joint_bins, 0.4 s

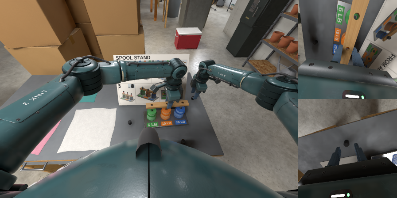R joints 72 29 -93 48 -94 71 109, 592 -290 848, 1 0 -100, -100 0 -1, 42. L joints 80 -6 -97 65 84 -81 -11, 457 -99 930, 0 1 -100, 99 10 0, 29. Torso joints 466. Base. Head 0 50. Camera 106 0 1389, 64 0 -77, 0 -100 0

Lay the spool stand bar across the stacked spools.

128 128 128 128 128 128 128 98 124 127 126 125 126 131 128 53 128 128 128 128 128 128
